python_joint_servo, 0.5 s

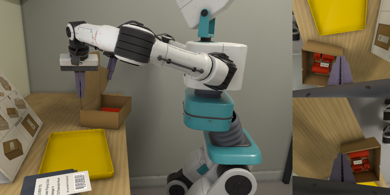R joints 107 50 -95 85 -69 79 -30, 550 -222 968, 16 34 -92, -91 41 -1, 2. L joints 110 41 -100 86 -67 74 -22, 551 147 966, 16 -34 -93, 91 41 1, 2. Torso joints 269. Base. Camera 181 967 1201, 12 -96 -27, -99 -14 3
right.servo_j([1.876, 0.872, -1.663, 1.485, -1.198, 1.387, -0.529])
right.gripper.move(0.002)
left.servo_j([1.925, 0.713, -1.742, 1.501, -1.175, 1.293, -0.388])
left.gripper.move(0.002)
torso.move(0.269)
base.move(0.000, 0.000, 0.000)

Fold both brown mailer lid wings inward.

right.servo_j([1.955, 0.942, -1.721, 1.770, -1.357, 1.281, 0.047])
right.gripper.move(0.000)
left.servo_j([2.020, 0.742, -1.814, 1.756, -1.339, 1.191, 0.205])
left.gripper.move(0.000)
